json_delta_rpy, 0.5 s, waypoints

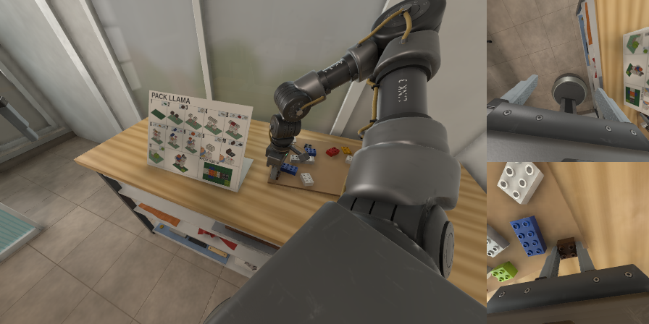R 370 -420 29, 0 0 -100, -37 93 0, 31. L 609 169 302, 0 0 -100, 0 -100 0, 110. Base. Head -39 43. Camera 115 -53 488, 57 -46 -68, -63 -78 0

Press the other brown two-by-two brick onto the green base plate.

{"right": {"position": {"x": -0.1, "y": -0.7, "z": 10.1}, "grip": 0.00}, "left": {"position": {"x": -0.2, "y": 0.0, "z": 0.1}}, "head": {"pan": 0.2, "tilt": 0.0}}
